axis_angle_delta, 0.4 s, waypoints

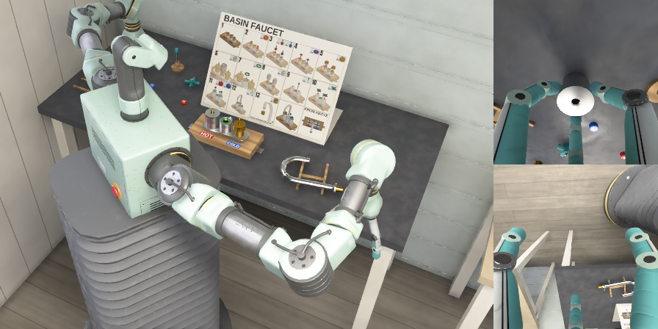R 375 -454 1108, 0 0 -100, 0 100 0, 142, tips 0 -82 147, 71 41 147, -71 41 147. L 312 736 886, 0 0 -100, 97 22 0, 46, tips 0 31 147, 27 -16 147, -27 -15 147. Base. Camera -341 -1050 2205, 39 59 -71, 85 -52 3

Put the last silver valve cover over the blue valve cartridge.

right position: 0.0 0.0 0.0; thumb: 0.0 0.0 0.0
left position: 0.0 0.0 0.0; gripper: 2.9; thumb: 0.0 -1.8 -0.7; index: -2.0 1.2 -1.0; middle: 2.1 1.2 -1.0
base: 0.0 0.0 0.0
